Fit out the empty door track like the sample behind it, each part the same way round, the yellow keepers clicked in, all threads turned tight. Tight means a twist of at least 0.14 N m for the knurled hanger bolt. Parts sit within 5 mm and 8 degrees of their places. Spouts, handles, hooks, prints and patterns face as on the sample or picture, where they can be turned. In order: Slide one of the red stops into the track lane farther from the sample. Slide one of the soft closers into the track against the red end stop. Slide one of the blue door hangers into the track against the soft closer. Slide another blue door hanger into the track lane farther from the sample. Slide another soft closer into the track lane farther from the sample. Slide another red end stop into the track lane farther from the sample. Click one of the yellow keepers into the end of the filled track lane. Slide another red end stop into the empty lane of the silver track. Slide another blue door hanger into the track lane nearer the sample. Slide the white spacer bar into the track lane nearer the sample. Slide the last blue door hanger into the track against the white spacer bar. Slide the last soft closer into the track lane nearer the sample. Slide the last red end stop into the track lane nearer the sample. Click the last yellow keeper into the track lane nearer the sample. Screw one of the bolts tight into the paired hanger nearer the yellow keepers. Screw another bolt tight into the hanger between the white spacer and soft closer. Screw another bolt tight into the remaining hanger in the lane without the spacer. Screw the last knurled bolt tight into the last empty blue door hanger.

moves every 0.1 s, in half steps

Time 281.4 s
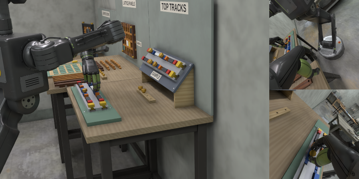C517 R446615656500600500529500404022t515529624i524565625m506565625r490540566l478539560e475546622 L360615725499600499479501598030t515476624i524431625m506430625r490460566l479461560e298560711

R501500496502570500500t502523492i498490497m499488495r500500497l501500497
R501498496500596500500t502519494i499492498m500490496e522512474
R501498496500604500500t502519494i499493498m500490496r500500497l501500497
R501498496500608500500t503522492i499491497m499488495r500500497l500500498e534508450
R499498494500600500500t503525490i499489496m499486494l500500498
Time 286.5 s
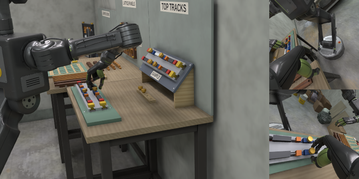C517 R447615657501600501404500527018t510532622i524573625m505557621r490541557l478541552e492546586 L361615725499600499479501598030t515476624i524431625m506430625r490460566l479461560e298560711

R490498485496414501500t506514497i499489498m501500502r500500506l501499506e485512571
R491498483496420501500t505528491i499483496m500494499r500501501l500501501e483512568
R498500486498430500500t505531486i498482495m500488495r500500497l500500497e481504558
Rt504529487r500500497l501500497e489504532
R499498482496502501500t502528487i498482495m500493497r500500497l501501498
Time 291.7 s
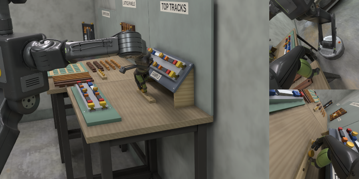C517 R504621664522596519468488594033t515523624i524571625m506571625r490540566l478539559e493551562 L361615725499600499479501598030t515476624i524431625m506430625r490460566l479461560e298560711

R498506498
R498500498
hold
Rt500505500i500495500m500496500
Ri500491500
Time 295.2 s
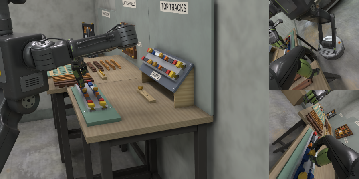C517 R428612669523595519468488594017t515531624i524564625m506564625r490543556l478542551e489548598 L360615725499600499479501598030t515476624i524431625m506430625r490460566l479461560e298560712

Ri498492498
Rt502513496m500495498
hold
Rm500494497
R504500497499500504500t501514496i499491497
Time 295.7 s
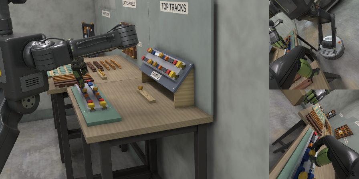C517 R428612669522596519468488594017t515531624i524564626m506563625r490543556l478542551e489548598 L360615725499600499479501598030t515476624i524431625m506430625r490460566l479461560e298560712

R506502497497500509500t501515496
R504504497t502516495i499490497m500493498
R501506496t502518494
R499504496
R500502498500504500500t502516495i498491497
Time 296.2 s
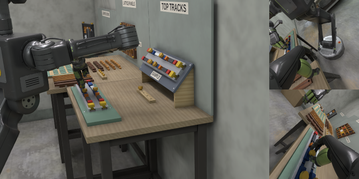C517 R428613669519597518469488594017t515531624i525563625m506563625r490543556l478542551e490550596 L360615725499600499479501598030t515476624i524431625m506430625r490460566l479461560e298560711

R500502498500518500500
R500502498500530500500t502514496i498492498m500494498
R500502500500536500500
R500500500500540500500
R500500498500540500500t503513496e478504550
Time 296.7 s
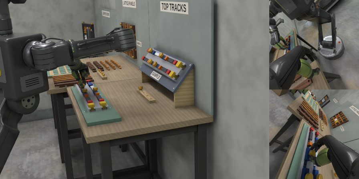C517 R428613669523597512498488599017t514531624i524563626m506564625r490543556l478542551e487552605 L360615725499600499479501598030t515476624i524431625m506430625r490460566l479461560e298560712

R500502498500540500500t503512497i499493498m500495498
R500502500500540500500t503511497
R500502500500538500500m500496498
R500502498500538498500t503511497i498494498
R500502498500540500500e467506546
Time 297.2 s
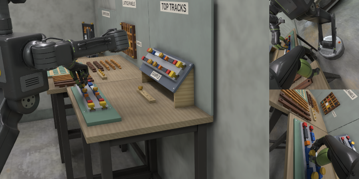C517 R428613669525597504530488595018t515531624i524563625m506564625r490543556l478542551e480555618 L360615725499600499479501598030t515476624i524431625m506430625r490460566l479461560e298560712

R500502500500540500500t503513496i498493497m500495498e465498544
R502500500500536500500t503517495i498490497m500493498e468482538
R502494498500522500500t504521493i498489497m500491497e479472522
R502488498t505526490i498486495m499489495
R501488496500502498500t504525491e493484505
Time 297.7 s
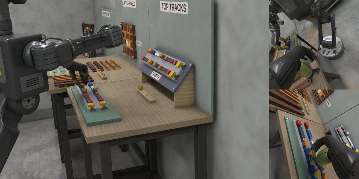C517 R428613669525597497552489584017t516531624i524563625m506563625r490543556l478542551e474551625 L360615725499600499479501598030t515476624i524431625m506430625r490460566l479461560e298561712

Rt503522492i498488496m500491496e493488505
Rt502520493m500492497
Rt501517495i498490497m500494498
R502492498500500502500t501512497i499493498m500496499
R504498497503496516500t500504499i500497499m500498499
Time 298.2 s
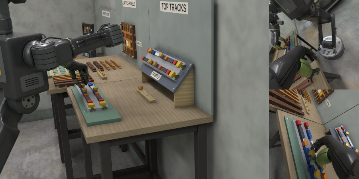C517 R428613669524597497552490585018t516531625i524564626m506563625r490543556l478542551e473550625 L360615725499600499479501598030t515476624i524431625m506430625r490460566l479461560e298560711

R506502497502492528500t500499500i500501500m500501500
R506502497503490532500t500497500i500503500m500503500
R506500497501484532500t500496500i500505500m500505500
R504500497499460520500t499494500i499505500m500506500r500498504l500499504
R501500496499436506500t499496500i499503500m500503500r500499504l500499503e535498430
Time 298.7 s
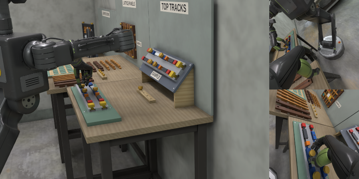C517 R428613669501600499531500595029t515525625i524569626m506569625r490542558l478541553e485553608 L360615725499600499479501598030t515476624i524431625m506430625r490460566l479461560e298560712

R499498496500418502500r500498507l501498505
R499498496500408502500m501500500l500500503e522478434
R499498496500414500500r500500503l500500503
R502498498502426500500r500500502l500500503e506474473
R502498498500434502500t500501500r500500502l500500502
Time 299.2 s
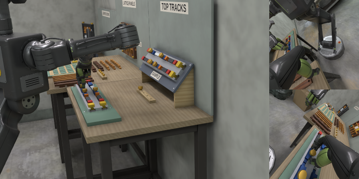C517 R428613669501600500456501590031t515524625i523570626m507569625r490541564l478540558e490548594 L360615725499600499479501598030t515476624i524431625m506430625r490460566l479461560e298560711

R502498500500436502500
R500500500502436500500r500500501l500499501e501526506
R500498498502434500500r500500501e503556508
R499498496500428500500t500506500i500494500m500495500l501499501e499578520
R499498496500414500500e487576543
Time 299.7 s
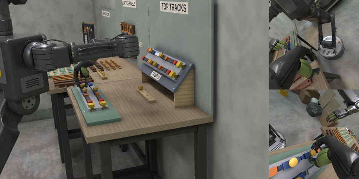C517 R428613669501600500411501545024t515527625i523567626m507567625r490540566l479539560e490557596 L360615725499600499479501598030t515476624i524431625m506430625r490460566l479461560e298561712

R499498496500404500500i500494500m500495500
R499500496500408500500t500506498i500497499m500498499
R498498498500438500500t501519494i499491497m499493497r500500497l500500498
R500498498500500500500t502528489i498487495m499489495l501500497
R501498496500556500500t501521493i499490497m499491497r500500497e520490458
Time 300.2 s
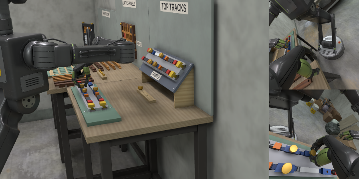C517 R428613669500600500400500505017t515532624i524563625m506564625r490540563l479539557e486565606 L360615725499600499479501598030t515476624i524431625m506430625r490460566l479461560e298560711

R501498496502584500500t501517494i499492497m500492497r500500497l501501497
R501498496502592500500i499491497r500500497
R500498498500586500500t503518494r500500497l500500498
R498498498500576500500t503519493m500491496r500500497l500500498e510468472
R500498498500572500500l500500498e502460488
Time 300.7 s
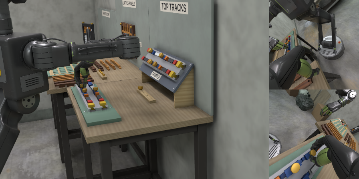C517 R428613669501600500433500574017t514532624i524563625m506564625r490540559l479540554e491558593 L360615725499600499479501598030t515476624i524431625m506430625r490460566l479461560e298560711

R500498498500570500500t503518494r500501497l500501498
R499498496500572500500l500501498
R499498496500574500500t503519493i498491497
R500498498500582500500r499501499l500501499
R500498500500592500500e481506560
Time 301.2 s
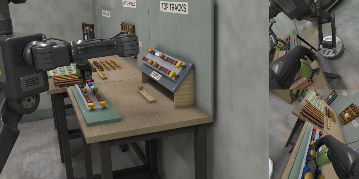C517 R428614669500600499499501600017t515532624i524563625m507564624r490541557l478541551e490556596 L360615725499600499479501598030t515476624i524431625m506430625r490460566l479461560e298560712

R500498500500598500500
R502498500500604500500t504519494r500501499
R500498500500600498500t502509498i499496499m500496499r500501500e449514595
R500498498500588498500t500499500i500501500m500501500r500499500e447494586
R502498498500540498500t500498500i500502500m500502500r500499500e474474539
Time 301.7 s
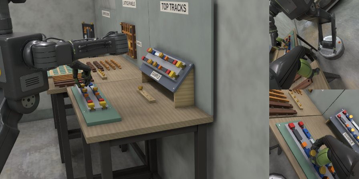C517 R428613669500600500575500566020t514530624i524564625m507565625r490542556l478541551e479558619 L360615725499600499479501598030t515476624i524431625m506430625r490460566l479461560e298560712

R502498498500474498500t500496500i500504500m500504500
R501500494498428500500i500504500
R503498495498404500500i500502500m500501500
R502498498500398500500t500498500i500501500m500501500r500499502l501498502
R500498498500400502500t500498500i500501500r500499506l500498505
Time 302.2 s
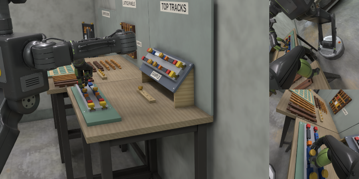C517 R428614669501600499510501600027t515526624i524568625m507568625r490540558l479540552e488555603 L361615725499600499479501598030t515476624i524431625m506430625r490460566l479461560e298560712

R500498498500406502500r500499505l500500504
R500496498502418502500l500500503
R500496498502426502500r500500502
R500498500500430502500t501499500r500500502l500500502
R502498500500432502500r500500502l500500502
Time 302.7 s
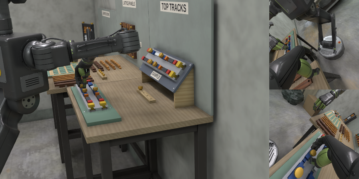C517 R428614669501600499440501580029t515525624i524569625m507569625r490540563l478540557e491552593 L360615725499600499479501598030t515476624i524431625m506430625r490460566l479461560e298560711

R502498500502430500500r500500502
R500498498502426500500t500504500i499496500m500496500r500500503l501499502e494548523
R497498496500414500500e486570541
R499498496500404502500t500504500m500496500
R500498498500408502500t500499500i500501500m500501500
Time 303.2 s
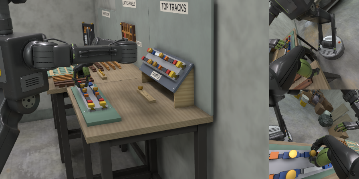C517 R428613669500600500401500514022t515528624i523565625m507565625r490540566l479539559e488564601 L360615725499600499479501598030t515476624i524431625m506430625r490460566l479461560e298560711

R500498498500428500500t500509498i500497499m499496499r500501499l500500499
R500498498500486500500t502522493i499490497m499490496r500500497l500500498
R499498496500548500500t503533486i498484495m499484493l501500497e518488463
R501498494502582498500r500500497
R501498496502594498500t504530487i498484495m500485494r500500497l501501497
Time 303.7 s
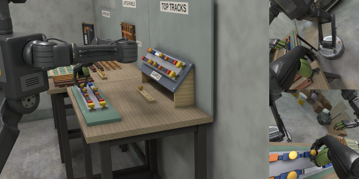C517 R428613669501600500406501535016t515533623i524564625m506563624r490540563l479539556e489563600 L360615725499600499479501598030t515476624i524431625m506430625r490460566l479461560e298560711

R500498498500588500500r500500497
R500498498500576502500r500500497l500500498
R500500498502572500500t504526489i497487495m499487494r500500497l500500498e507466479
R500500498500572500500t503520493i497491497m499491496l500500498
R499500496498570500500t503516495i498493498m499493497r500501497l500501498
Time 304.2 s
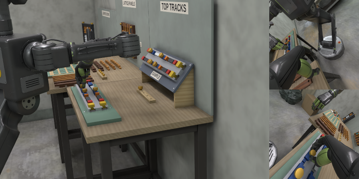C517 R428614669500600500453500588017t515532624i524563625m506563624r490540559l479540553e491556592 L360615725499600499479501598030t515476624i524431625m506430625r490460566l479461560e298561711

R500500498500572500500t503513496i499494498m499494498
R500500498500580500500l500501499
R500498498500590500500t502514496m500494498r499501499l500501499e483510555
R500500498500598500500t503520493i498490497m500491496
R500500500500604498500t503526490i498487496m500488495r499502499e459508596
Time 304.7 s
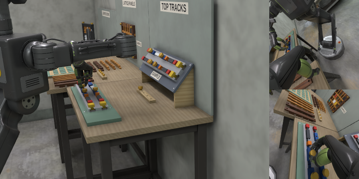C517 R428614669499600500533500594017t515531624i524563625m506563624r490541556l478541551e488558603 L360615725499600499479501598030t515476624i524431625m506430625r490460566l479461560e298561712

R500498498500600498500t502515495i499493498m500494497r500501500
R502498498500590498500t500501500i500500499m500500501r500499500e447498586
R502498498498552498500t500498500i500503500m500503500
R502498498498488498500t500496500i500505500m500504500r500499500
R501500496498436500500m500504500
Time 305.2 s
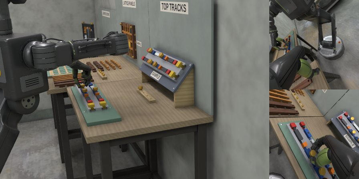C517 R428614669500600500564500577024t515528624i524567624m506566624r490541556l478541551e480558618 L360615725499600499479501598030t515476624i524431625m506430625r490460566l479461560e298561712

R503500493500406500500i500501500e549484415
R501498496500398500500t500498500i500500501r500500503l501498502
R500496498500400500500t500498500i500501500m500501500r500499503l501498505
R498498498500404502500i500501500e523490431
R500498498500416502500r500500505l500500503
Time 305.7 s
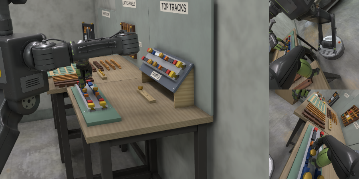C517 R428614669501600499479501598028t515525624i524568625m506569625r490540560l479539555e490555596 L360615725499600499479501598030t515476624i524431625m506430625r490460566l479461560e298561711

R500496498500426502500m500501500l500500502
R500496500500430502500i499501501r500500503
R502498500500430502500r500500502l500500502
R502498500502430502500r500500502
R500498498502428502500r500500502l500500502e497538519
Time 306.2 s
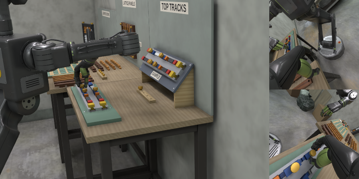C517 R428614669500600500423500564029t515525624i523569626m506569625r490540565l478539558e491555594 L360615725499600499479501598030t515476624i524431625m506430625r490460566l479461560e298561712

R499498496500416500500e488572536
R499498496500404500500t500502501i500495500m500497501r500500501
R499500496500408502500t500503501i500494500m500496501
R500498498502418500500t500504500m500495500
R500498498502448500500i500497499m500498499
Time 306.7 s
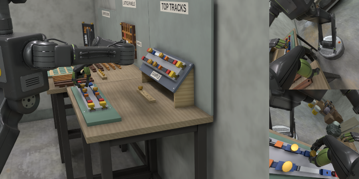C517 R428614669500600500401500489021t515528625i523564626m506565626r490540566l478539559e485567607 L360615725499600499479501598030t515476624i524431625m506430625r490460566l479461560e298560711

R500498498500480500500t501513497i500493498m500494498r500500498l501500499
Rt502524492i499488496m500489496r500500497l501500497
Rt502524491i498488496m500489495r500500497
R500498498500502500500t502521493m500490496r500500497l501500497
R500498498500526500500t501518494i498489497r500500497
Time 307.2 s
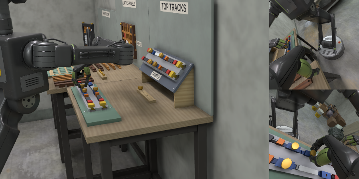C517 R428614669499600500401499488017t515531624i524562625m506563625r490540562l479539556e484567609 L360615725499600499479501598030t515476624i524431625m506430625r490460566l479461560e298560711

R500498498502558498500t501517494i498490497m499491496r500500497l500500498
R501498496502582498500t501515495i499492497m499493497r500500497l500500498e529486439
R502498498500596500500t501512496i499494498m500494498l500500498e530470432
R502498498500592502500t502511497r500501497l500501498
R502498498502580502500t502513497l500501498e511466466
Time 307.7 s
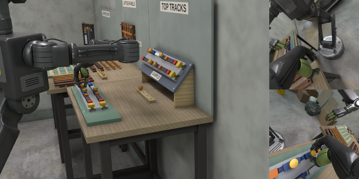C517 R428614669500600500421500562017t514530624i524561625m507564625r490540558l479540553e491562595 L360615725499600499479501598030t515476624i524431625m506430625r490460566l479461560e298560711

R500498498500572500500t503515496i498493498m499493497
R499498496498572500500r499501499l500501499e503470491
R501500496500574500500t502513496
R502498498500576500500t502511496i499494498m500494498r500502499l500501499
R502498500500582500500t502511497
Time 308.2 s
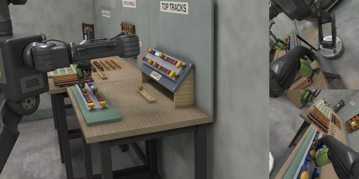C517 R428614669500600499479501598017t515530624i523562625m506563625r490542556l478542551e491557593 L360615725499600499479501598030t515476624i524431625m506430625r490460566l479461560e298561712

R502498500500590500500
R500498500500596500500t503518495i499491498m500492497
R500498498500604500500t503519494m500491497
R500498498500602498500t502511497i499495498m500495498e449508597
R500500498500590498500t500501500i499500500m500499500e449496585
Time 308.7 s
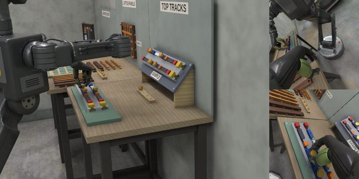C517 R428613669500600500565500576017t515530624i524561625m506563625r490543556l478542551e482560613 L360615725499600499479501598030t515476624i524431625m506430625r490460566l479461560e298561712

R502500498500552498500t500497500i499502500m500502500
R501498496500488498500t500496500i500504500m500504500
R501498496500436500500t500496500i500505500m500505500
R503500495498406502500m500503500e551484413
R501500496498396500500i500503500r500500503l500499503
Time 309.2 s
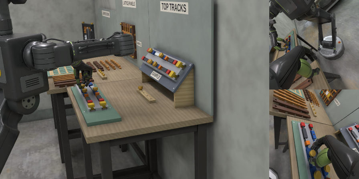C517 R429614669500600499532501595028t514525624i524567625m506568625r490543556l478542551e485558608 L361615725499600499479501598030t515476624i524431625m506430625r490460566l479461560e298561712

R500496498502398500500t501499500i500502500m500501500r500499504
R498498498500406502500r500497504l501498506e523486431 Le502500500
R498498498500416502500i500501500r500498505l500499504
R500496498500422502500r500499505l500500503
R502498498500426502500l500500502
